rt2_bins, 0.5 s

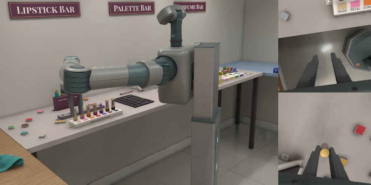R 324 -889 57, 0 0 -100, -98 18 0, 24. L 482 354 137, 0 0 -100, -43 -90 0, 36. Base. Camera -384 1532 622, 38 -89 -26, -92 -39 -3

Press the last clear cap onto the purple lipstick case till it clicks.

0 134 155 216 131 127 134 255 128 128 128 128 128 128 184 128 128 128
